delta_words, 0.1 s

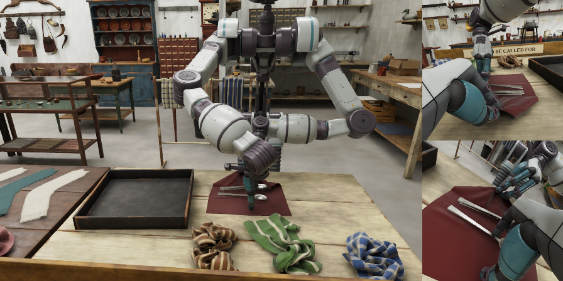R 138 581 899, 0 100 1, 14 -1 99, 46, tips 19 12 152, 22 103 153, 8 55 92. L 129 561 1092, -46 80 -38, -18 34 92, 0, tips 20 -49 154, 30 -63 155, 6 -61 155. Base. Camera 1402, -1 36 93, 100 2 0

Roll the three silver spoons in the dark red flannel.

R right 0 tipaway 0 close 1t500500500m500500500 L tipaway 0t502486496i499511496m501505498 B500500500
